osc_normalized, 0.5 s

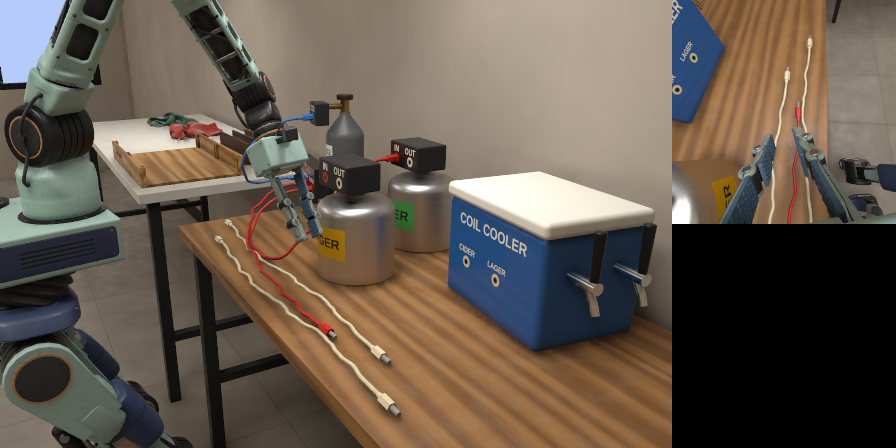R 400 -243 177, 7 -49 -87, -99 -16 1, 30. Base. Camera -205 -1123 542, 58 75 -32, 79 -61 -1

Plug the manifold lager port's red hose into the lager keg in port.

[-0.146, -0.158, -0.425, 0.019, -0.005, -0.189, 0.57, 0.000, 0.000, 0.000]
